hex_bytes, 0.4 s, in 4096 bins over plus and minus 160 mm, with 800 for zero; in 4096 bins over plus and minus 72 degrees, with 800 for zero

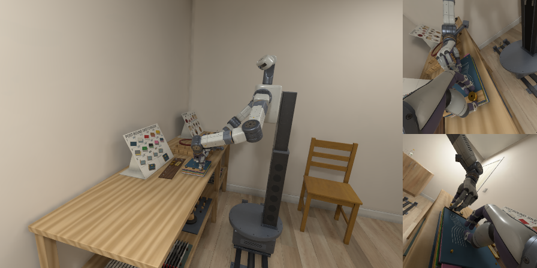R 25 541 1331, -32 75 -58, -36 -67 -65, 7, tips 16 39 122, 24 61 125, 7 61 125, -10 40 66, -21 39 59. L 26 533 1204, 1 100 -1, -16 -1 -99, 25, tips 15 -26 124, 24 -67 125, 6 -66 125, -10 -42 60, -22 -41 54. Base. Camera 590, 1 25 97, 100 -5 0

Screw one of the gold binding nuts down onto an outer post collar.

8008008008008008008867F07EF7F38008008008008008008008008008008008007F98067F68067FA422BDE80080080080080080080080080080280A83280080482C800800800
